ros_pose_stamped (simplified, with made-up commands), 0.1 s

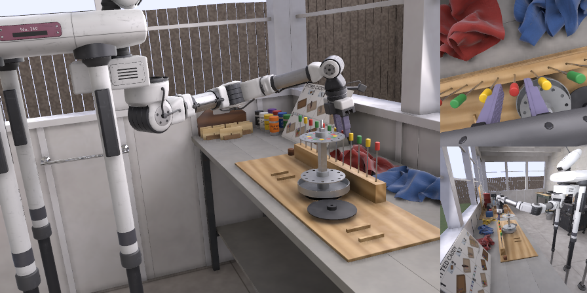R 864 -54 1026, 18 0 -98, -1 -100 0, 34. Base. Camera 111 -1238 1376, 25 93 -26, 96 -28 -8
pose: {position: {x: 0.8643, y: -0.0542, z: 1.0260}, orientation: {x: 0.996, y: -0.003, z: 0.089, w: 0.002}}
gripper: {position: 0.0338}
base: {forward: 0.0000, left: 0.0000, turn_left: 0.000}

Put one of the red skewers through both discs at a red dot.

pose: {position: {x: 0.8645, y: -0.0539, z: 1.0261}, orientation: {x: 0.996, y: -0.003, z: 0.089, w: 0.002}}
gripper: {position: 0.0078}
base: {forward: -0.0001, left: -0.0002, turn_left: 0.000}
